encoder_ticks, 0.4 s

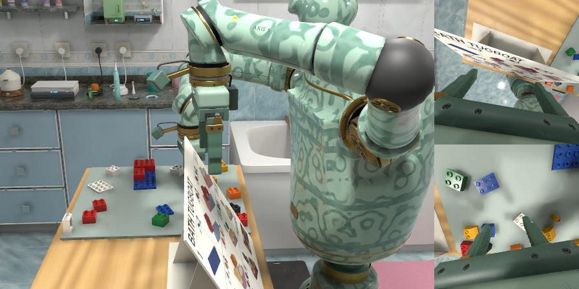R joints 103 35 -101 120 -120 97 -134, 399 -120 77, 1 0 -100, 15 -99 0, 62. L joints 158 54 -127 108 164 -117 84, 405 295 314, -1 1 -100, 0 -100 -1, 110. Torso joints 315. Base. Camera 507 1061 619, -14 -93 -35, -99 15 0
3220,2452,896,3413,679,3150,524,62,3844,2658,607,3280,3916,714,3008,110,315,0,0,2048

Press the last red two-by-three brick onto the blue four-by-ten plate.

3224,2324,870,3456,685,3098,329,62,3844,2658,607,3281,3915,715,3008,110,315,0,0,2048
